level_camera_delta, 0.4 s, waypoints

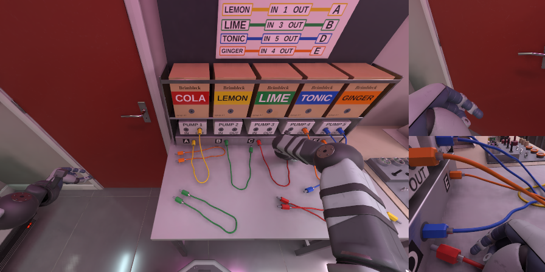R 449 631 507, 10 68 73, 91 24 -35, 16, tips 13 19 104, 13 60 105, 5 36 62, -8 34 55. L -411 459 268, 36 76 53, 82 1 -58, 17, tips 13 -19 104, 13 -60 105, 5 -36 62, -8 -34 55. Base. Head 0 45. Camera 649, 0 71 71, 100 0 0

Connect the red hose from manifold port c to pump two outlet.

R509505519500500500499i499500500m500500500r500500499 L500500500500500500501t500500500i500500500m500500500r500500500 B500500500
